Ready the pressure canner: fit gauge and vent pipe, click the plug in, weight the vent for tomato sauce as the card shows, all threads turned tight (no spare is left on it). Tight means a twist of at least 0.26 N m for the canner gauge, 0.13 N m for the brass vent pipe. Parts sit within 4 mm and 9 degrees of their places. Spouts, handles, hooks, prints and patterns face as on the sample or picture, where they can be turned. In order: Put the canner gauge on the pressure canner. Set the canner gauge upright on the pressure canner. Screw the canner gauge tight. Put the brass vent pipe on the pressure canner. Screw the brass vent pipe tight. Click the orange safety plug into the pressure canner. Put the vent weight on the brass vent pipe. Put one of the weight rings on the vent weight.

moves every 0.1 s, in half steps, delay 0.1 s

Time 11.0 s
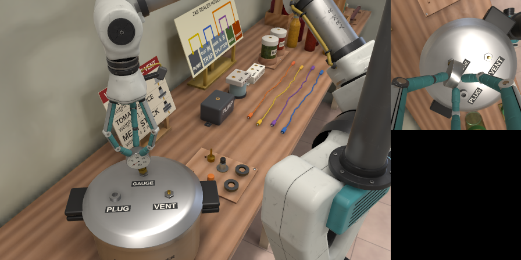C537 R465628402500600500509500400023t500479701i514509700m486508699e543536440

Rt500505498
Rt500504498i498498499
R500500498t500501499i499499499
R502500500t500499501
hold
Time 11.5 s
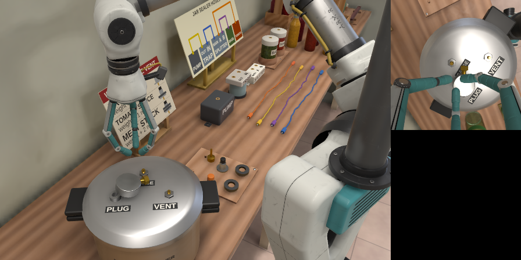C537 R465628402500600500509500400017t500486699i513507699m486508699e543536440

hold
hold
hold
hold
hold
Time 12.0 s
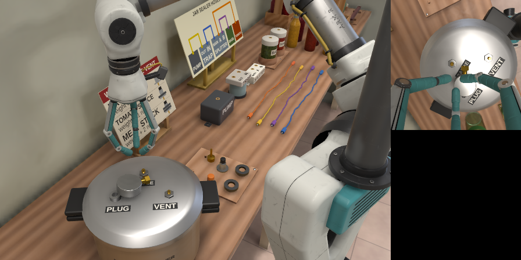C537 R465628402500600500509500400018t500484700i513507699m486508699e544537440

hold
hold
hold
R498500494500486500500t500496499i504502500m497502500
R498504492500472502500t500491499i509505500m492505500
